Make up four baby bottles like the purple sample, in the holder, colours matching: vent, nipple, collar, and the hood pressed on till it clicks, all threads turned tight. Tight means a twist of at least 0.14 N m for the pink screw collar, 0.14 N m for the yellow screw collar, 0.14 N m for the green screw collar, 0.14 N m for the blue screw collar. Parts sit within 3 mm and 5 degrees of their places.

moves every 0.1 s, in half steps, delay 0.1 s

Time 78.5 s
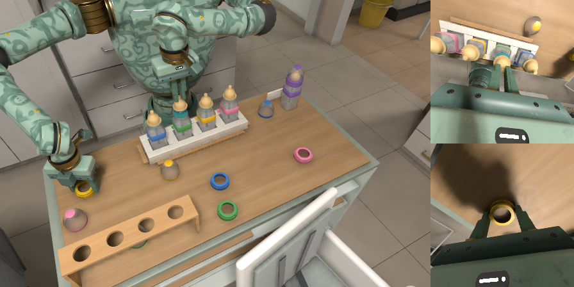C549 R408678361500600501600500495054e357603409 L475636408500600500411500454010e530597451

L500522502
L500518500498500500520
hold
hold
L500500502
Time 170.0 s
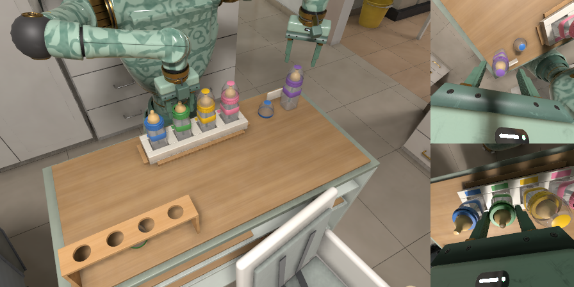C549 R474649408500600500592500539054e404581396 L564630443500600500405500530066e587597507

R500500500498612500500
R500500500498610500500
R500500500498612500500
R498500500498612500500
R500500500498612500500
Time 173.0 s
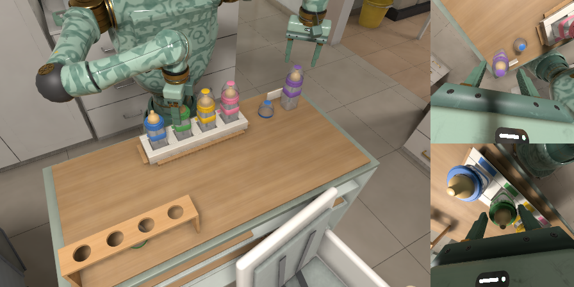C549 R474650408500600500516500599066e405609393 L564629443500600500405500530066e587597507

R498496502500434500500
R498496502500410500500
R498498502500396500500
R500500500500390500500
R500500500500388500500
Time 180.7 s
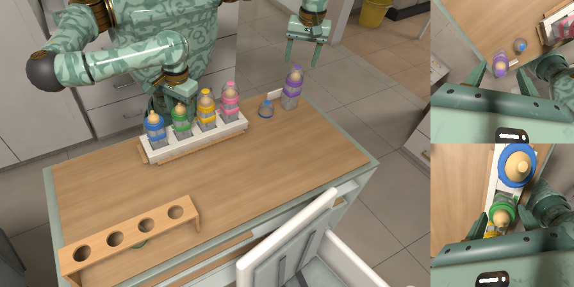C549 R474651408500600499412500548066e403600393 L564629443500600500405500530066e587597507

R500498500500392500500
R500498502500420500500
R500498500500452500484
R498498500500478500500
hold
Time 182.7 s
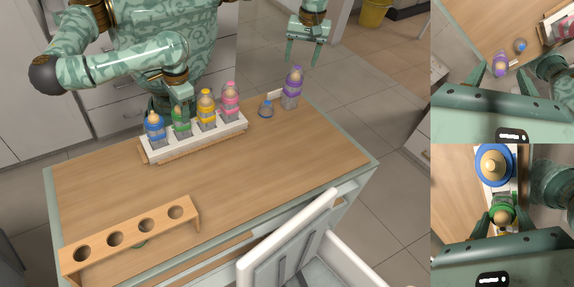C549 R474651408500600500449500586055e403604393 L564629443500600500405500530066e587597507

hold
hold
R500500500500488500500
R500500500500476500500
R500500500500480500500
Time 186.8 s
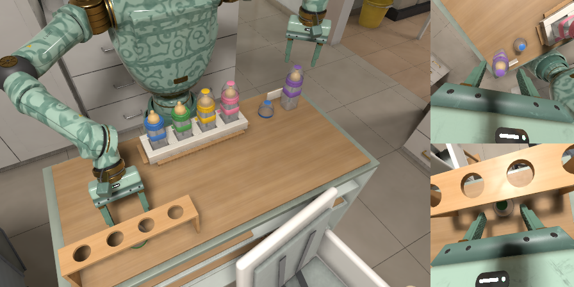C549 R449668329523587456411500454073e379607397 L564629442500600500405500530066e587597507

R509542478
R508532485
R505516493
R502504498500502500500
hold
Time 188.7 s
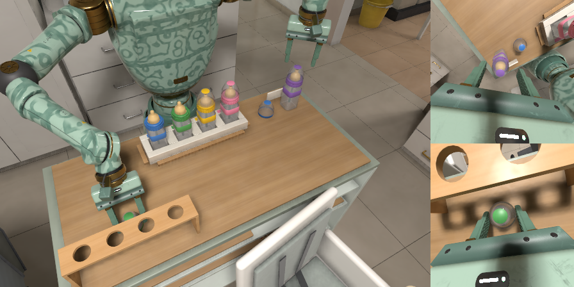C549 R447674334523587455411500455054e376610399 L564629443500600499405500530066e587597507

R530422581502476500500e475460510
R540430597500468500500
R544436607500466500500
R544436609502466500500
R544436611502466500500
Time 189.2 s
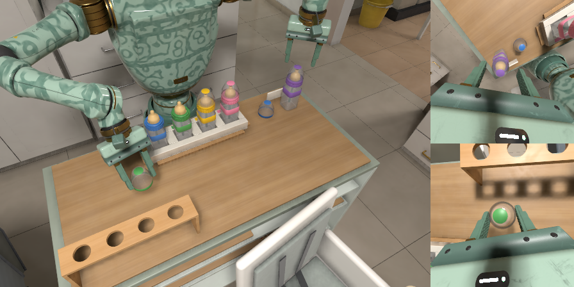C549 R455655356532586461424500436054e368602402 L564629443500600500405500530066e587597507

R544436611502464500500
R542438609502464502500
R542438609500466502500e521466493
R544436611500466500500e527460492
R544440607502466500500
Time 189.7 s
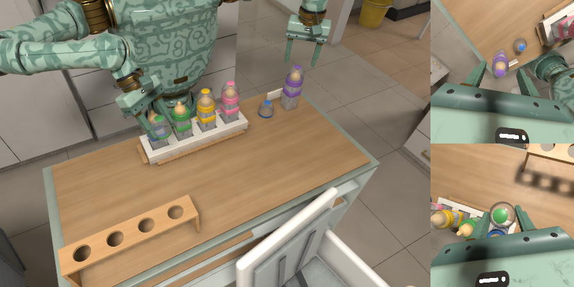C549 R466638386542587473447499415054e371594401 L564629443500600500405500530066e587597507

R536460594502470500500
R529484575500476500500
R518506544500484500500
R507520519
R501518506
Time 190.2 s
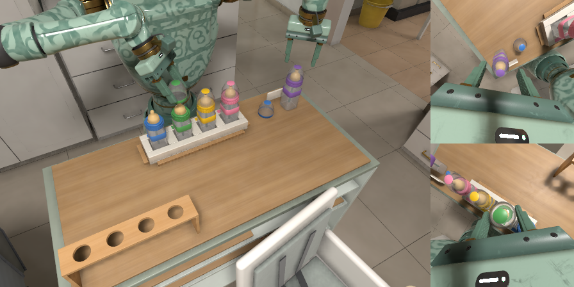C549 R475631407547587484469499405054e379589399 L564629443500600499405500530066e587597507

hold
hold
hold
hold
R498508500499500492500
R496520501496500484500
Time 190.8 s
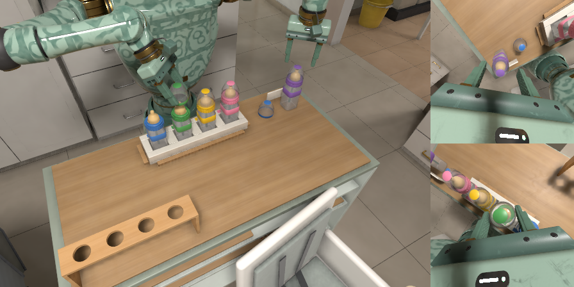C549 R476633408547587484469500405054e379590399 L564629443500600499405500530066e587597507

R494532501493500481500
R496540501493500479500
R498538502
R498528502499500496500
R504516499
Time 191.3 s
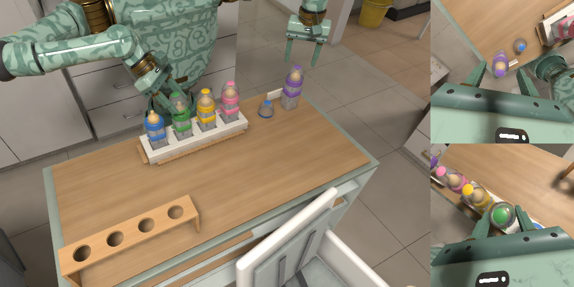C549 R475642408560578481469500405054e372599400 L564629443500600499405500530066e587597507

R510506499501500504500
R508504499504500514500
R502506500507500521500
R498508500507500519500e529476492
R498508500504500514500
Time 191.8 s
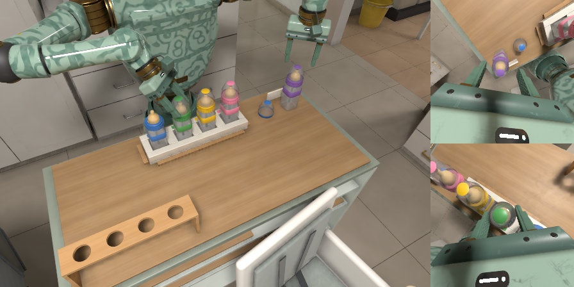C549 R476645407553583483469500405054e377598398 L564629443500600499405500530066e587597507

hold
hold
hold
R500510500500500500490
R500516500
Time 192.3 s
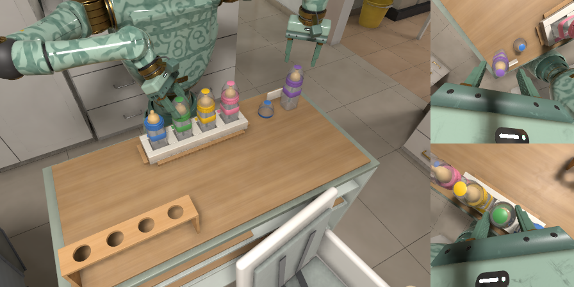C549 R476645407548587485469500405054e379595398 L564629443500600499405500530066e587597507

R500520500
R500526500
R500528500
R500528498
R500530498
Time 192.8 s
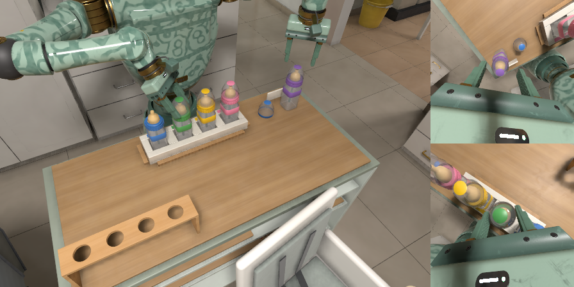C549 R476645408549586484469500405053e379596398 L563629443500600499405500530066e587597507

R500528498
R500522500
R500516500
R500510500
R500506500
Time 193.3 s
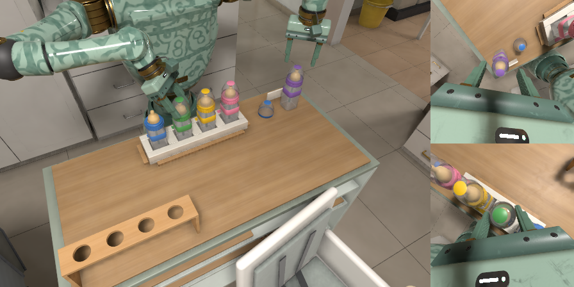C549 R476645407549586484469500405053e379596398 L564629443500600499405500530066e587597507

hold
hold
L510500501500496500500
R498506500 L524500501500490500500
L549500501500482500500
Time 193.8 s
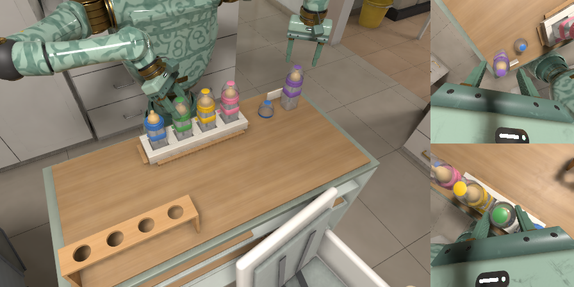C549 R476645407548586485469500405053e379596398 L565629443500600499404500528066e587597507

L567500500500474500500
L575500501500470500500
L575500501500472500500
L555500500500480500500
L532500499500488500500
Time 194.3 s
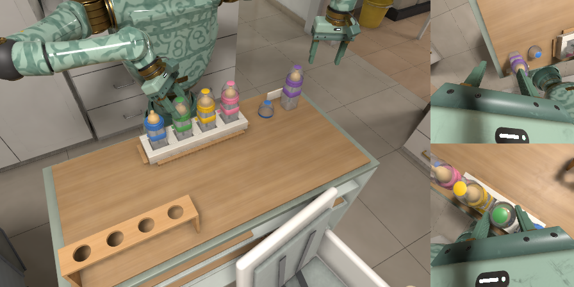C549 R476645407548586484469500405053e379596398 L583629443499600500400499504066e588597511

L514498500500494498500
hold
hold
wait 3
L500500498
hold
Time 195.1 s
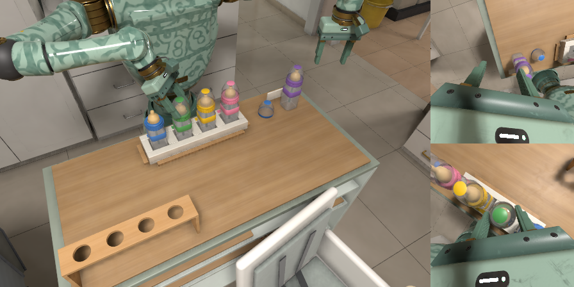C549 R476645407548586485469500405053e379596398 L586629443500600499400500500066e588597511

hold
hold
R500500500500500500500
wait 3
R500500500500500500519
hold
hold
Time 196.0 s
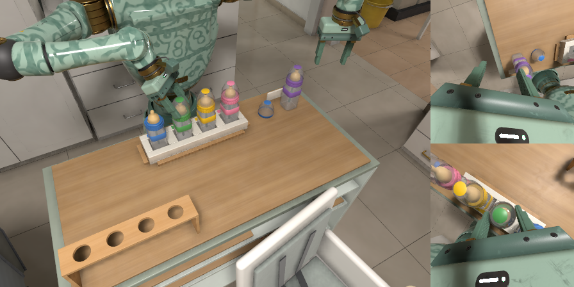C549 R476645407548586485469500405055e379596398 L586629443500600499400500500066e588597511

hold
R498494502
R498480502500500502500
R502460502
R513432506500502502500
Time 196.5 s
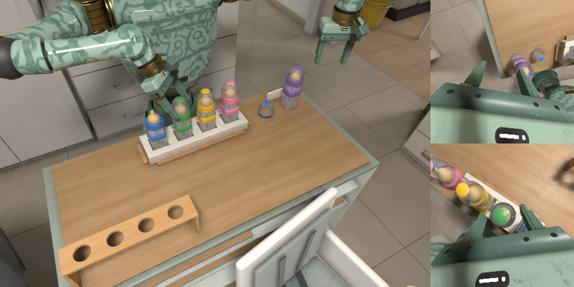C549 R476643407548587485469500405072e379595398 L586629443500600500400500500066e588597511

R535424519501504504500
R570444536501508506500
R598470546503510506500
R611488553503512506500
R611496555503512508500e644466518
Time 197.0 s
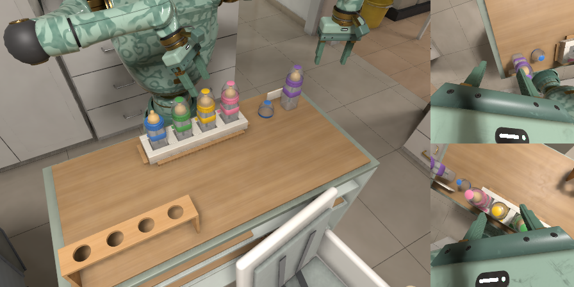C549 R493629415543589483463500407072e399584396 L586629443500600500400500500066e588597511

R611498555503512508500
R613498554503512506500
R613500554503512506500
R613500554503512506500
R613500554503512504500
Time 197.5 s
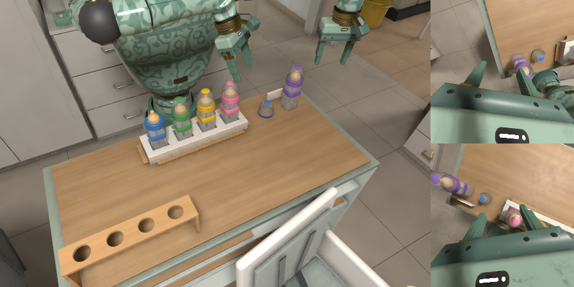C549 R524629430533593482453500412072e437578405 L586629443500600500400500500066e588597511

R602514550503512504500
R578540537502508502500
R550564523502504500500
R523582509500502498500
R506590499
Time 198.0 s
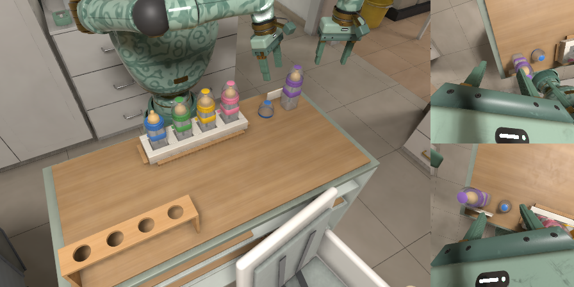C549 R545639440528594482446500416072e462583422 L586629443500600500400500500066e588597511

R500590498 L498498500
R498582498
R498562500500500500500
R498540500
R498518500
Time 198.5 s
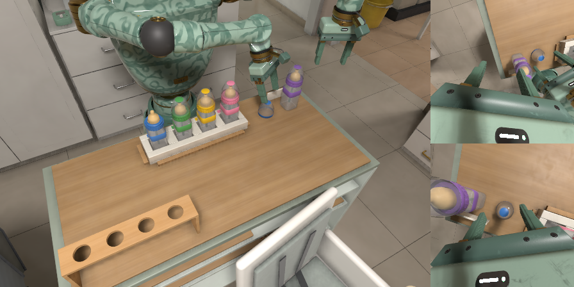C549 R545660440529594481446500416072e464595421 L586629442500600500400500500066e588597511

hold
hold
R500498500
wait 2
R498510500
R498522500
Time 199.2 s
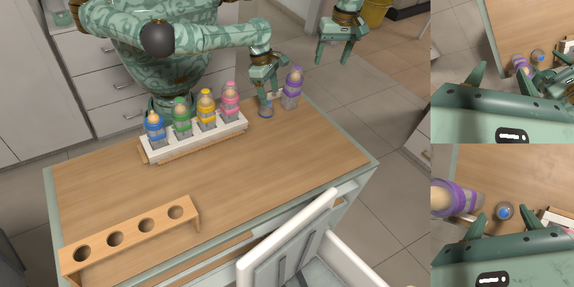C549 R545661440529594481446500416072e464597421 L586629443500600500400500500066e588597511

R498536500
R498546500
R498546500
R498542500
R500534502
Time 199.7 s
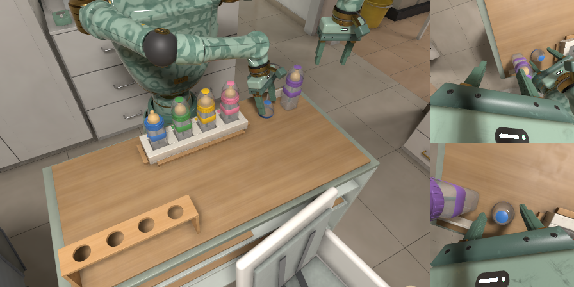C549 R545672440529594481446500416072e464603421 L586629442500600500400500500066e588597511

R500526502
R500512500
hold
hold
R498500502500500500477
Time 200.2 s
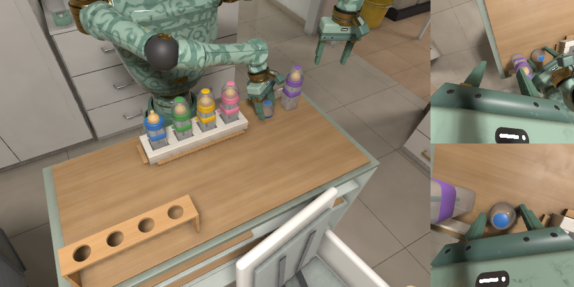C549 R545677440529594481446500416072e465607422 L586629442500600500400500500066e588597511

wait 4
R498498500500500500494
hold
hold
hold
R500482500
R500460500
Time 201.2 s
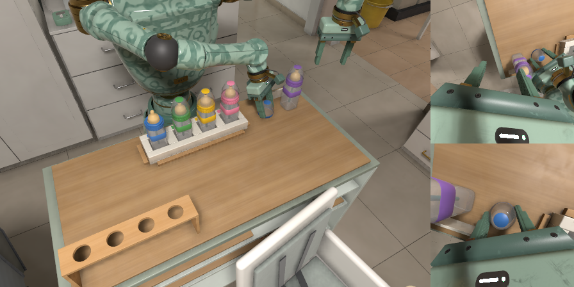C549 R545677440529594481446500416054e465607422 L586629443500600500400500500066e588597511

R500428502
R498398502
R498380500
R498376498
R490376497
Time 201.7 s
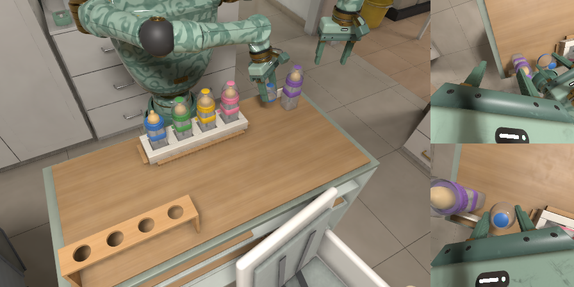C549 R545655440529594481446500416054e463593421 L586629443500600500400500500066e588597511

R477384491500498500500
R442416474500496500500e446452463
R409452457500492500500e416472433
R391482445500490502500e400490426
R385498446500490502500
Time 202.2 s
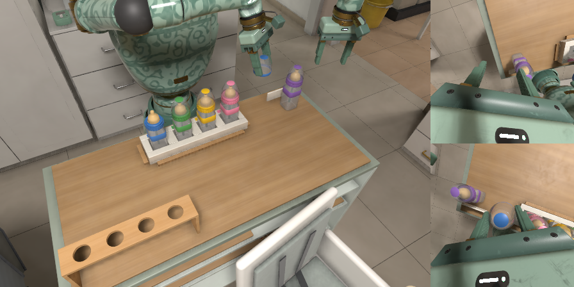C549 R533630435531593482449500414054e451578414 L586629443500600499400500500066e588597511

R383502446500492502500
R383504446500492502500
R383504446502490502500
R383504446502490502500
R383504446500490502500
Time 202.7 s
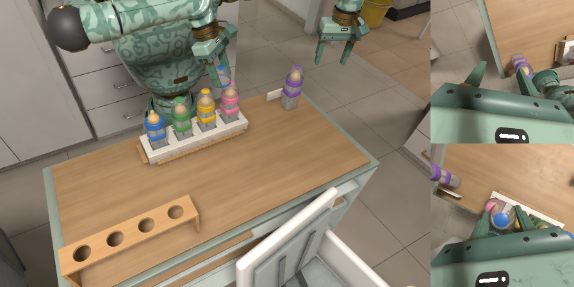C549 R502629420532593485457500410054e418579399 L586629443500600499400500500066e588597511

R385504446500490502500
R385504446500492502500
R385504446500492502500
R390506449500490502500
R403508456500492502500
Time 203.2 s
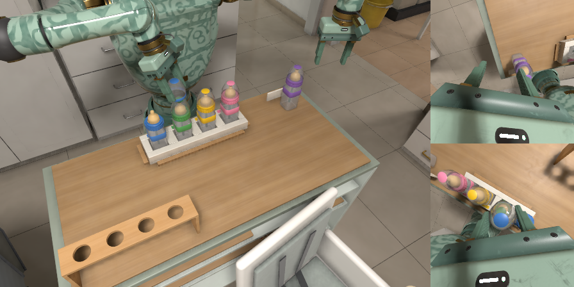C549 R471629405533593488465500406054e382585399 L586629442500600499400500500066e588597511

R437516471500496502500
R472524488500498502500
R492518497
R498508498
hold
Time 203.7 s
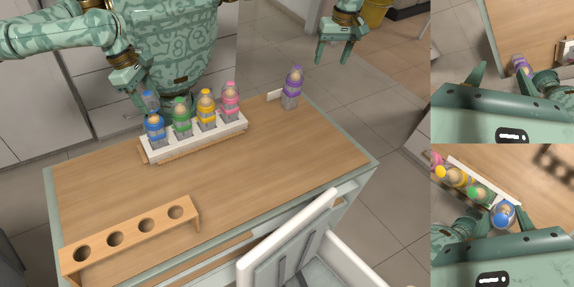C549 R457633399533594490469500405054e366590404 L586629442500600500400500500066e588597511

hold
hold
R498508500497500492500
R498520500494500485500
R496534501493500479500
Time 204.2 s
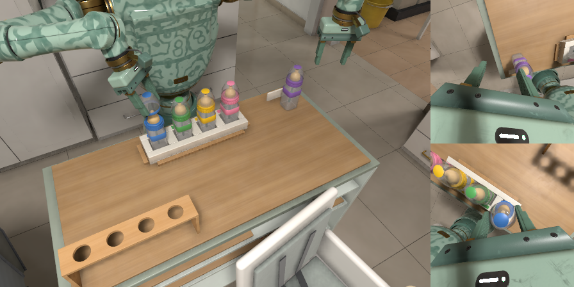C549 R457635398536592488469500405054e365591405 L586629442500600500400500500066e588597511

R496542501495500480500
R498538500496500486500
R500528500
R506516499500500500500
R510506499501500504500
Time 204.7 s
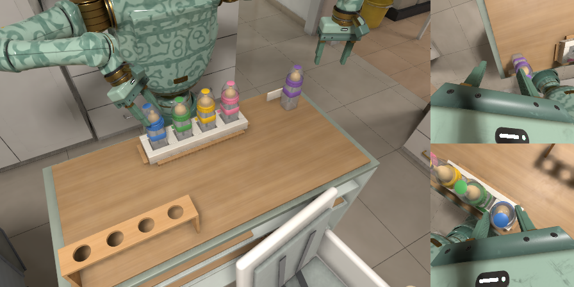C549 R456644398547587485469500405054e358599409 L586629443500600500400500500066e588597511

R506504499504500514500
R502508498507500523500e541478476
R500508500507500521500e538476480
R498508500504500514500
R496506501501500506500
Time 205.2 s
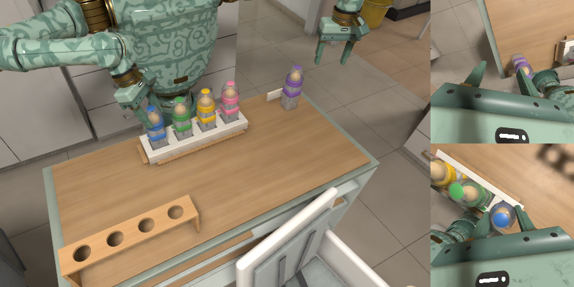C549 R457646398534593489469500405054e365595404 L586629443500600499400500500066e588597511

hold
hold
hold
R500512500500500500490
R500516500
R498522500
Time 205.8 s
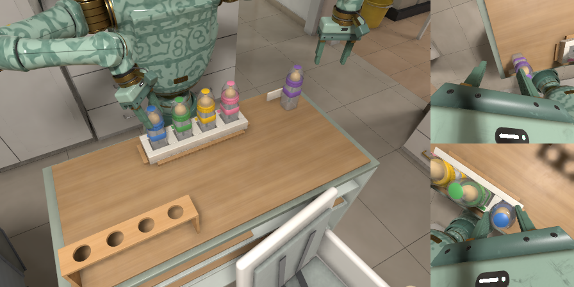C549 R457646398533594489469500405053e366594404 L586629443500600499400500500066e588597511

R498526498
R498530498
R498532498
hold
hold
R498524500
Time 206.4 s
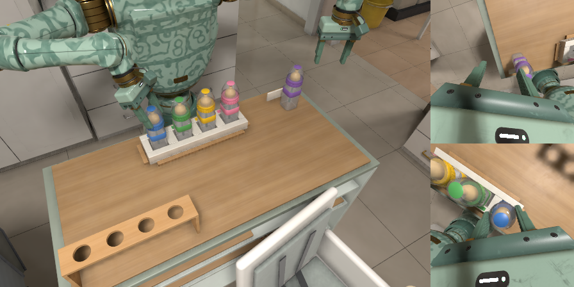C549 R457646398534593488469499405053e366595404 L586629443500600499400500500066e588597511

R498516500
R498512498503500504500
R498508500
R498506500
hold
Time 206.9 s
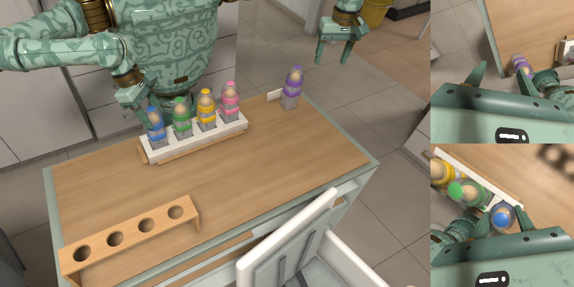C549 R457646398534594489469500405053e366595404 L586629443500600499400500500066e588597511

hold
R500500500500500500500
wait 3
R498500500500500500519
hold
hold
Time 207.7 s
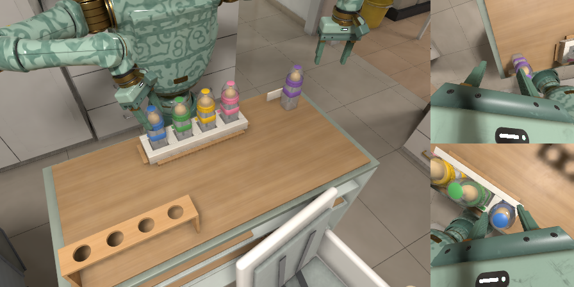C549 R457646398534594489470500405072e366595404 L586629443500600499400500500066e588597511

hold
R500496502
R498484502500500502500
R498464500
R500434498501500504500
R503424490504500512500
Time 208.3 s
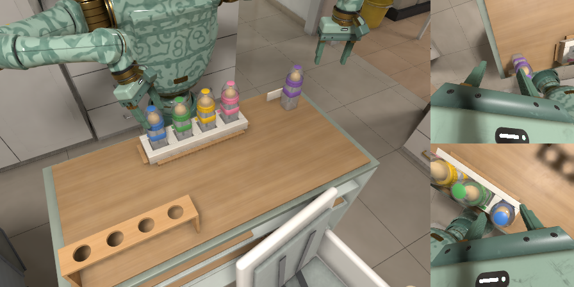C549 R457642398533594489469500405072e366593404 L586629442500600500400500500066e588597511

R508442471511500533500
R510468458515500546500
R511486464512500541500
R505496477508500527500
R501498490
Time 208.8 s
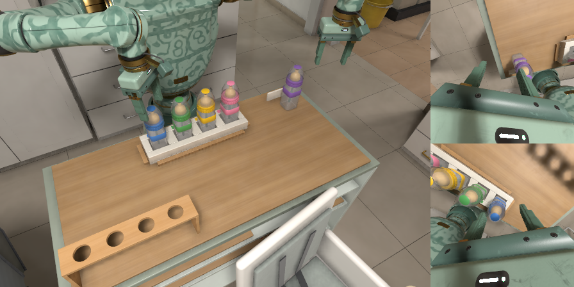C549 R459629390506600498469500405072e383580400 L586630442500600500400500500066e588597511

hold
hold
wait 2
R498500500
R498502500500500502500
hold
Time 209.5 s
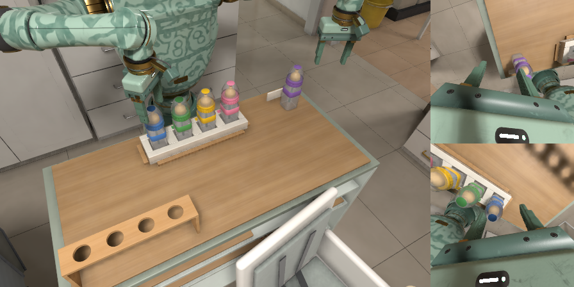C549 R459629389501600500469500405072e387579399 L586629443500600500400500500066e588597511

hold
hold
R491496495
R478492487
R458484476
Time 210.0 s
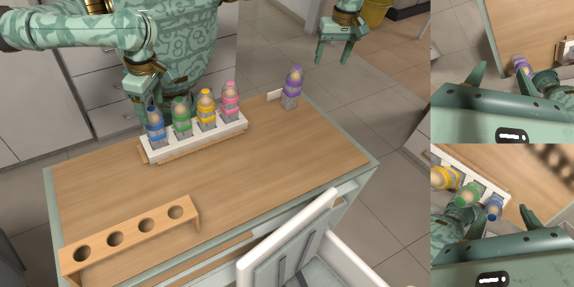C549 R459629388500600500469500405072e387578399 L586629443500600500400500500066e588597511

R440478464
R429474458
R427474456
R429474458
R436476461
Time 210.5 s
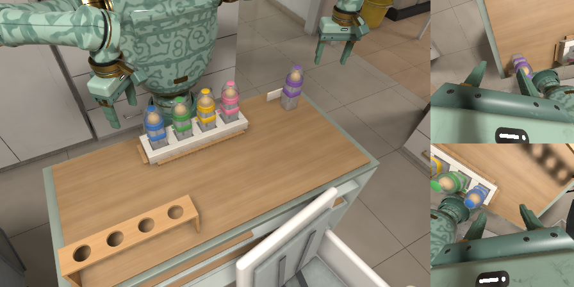C549 R443624379500600500469500405072e375578404 L586629442500600499400500500066e588597511

R451482471
R469488482500500500500
R487494492
hold
hold
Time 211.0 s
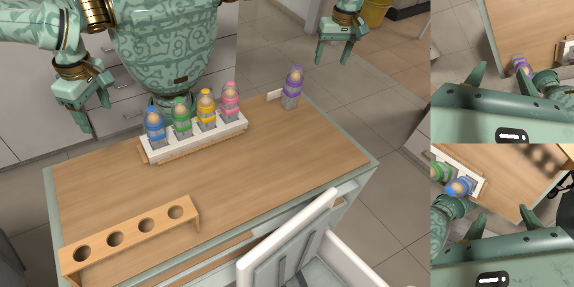C549 R431620372500600500469501405072e369577407 L586629443500600500400500500066e588597511

hold
hold
hold
hold
hold
